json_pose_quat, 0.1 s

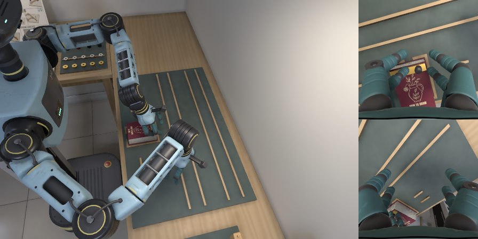R 502 -282 931, 0 0 -100, -71 -70 0, 93, tips 19 -55 131, 19 55 131, -19 55 131, -19 -55 131. L 453 -75 888, 36 -10 -93, -27 -96 0, 37, tips 19 27 131, 19 -27 131, -19 -27 131, -19 27 131. Base. Camera 384 -607 1711, 17 55 -82, 97 -23 5
{"right": {"position": [0.502, -0.282, 0.931], "rotation": [0.001, -0.923, 0.385, -0.001], "gripper": 0.093, "thumb": [0.019, -0.055, 0.131], "index": [0.019, 0.055, 0.131], "middle": [-0.019, 0.055, 0.131], "ring": [-0.019, -0.055, 0.131]}, "left": {"position": [0.453, -0.075, 0.888], "rotation": [0.025, 0.973, -0.133, 0.188], "gripper": 0.037, "thumb": [0.019, 0.027, 0.131], "index": [0.019, -0.027, 0.131], "middle": [-0.019, -0.027, 0.131], "ring": [-0.019, 0.027, 0.131]}, "base": [0.000, 0.000, 0.000]}

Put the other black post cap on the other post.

{"right": {"position": [0.503, -0.282, 0.931], "index": [0.019, 0.054, 0.131]}, "left": {"position": [0.453, -0.072, 0.900], "gripper": 0.032, "thumb": [0.019, 0.022, 0.131], "index": [0.019, -0.023, 0.131], "middle": [-0.019, -0.022, 0.131], "ring": [-0.019, 0.022, 0.131]}}
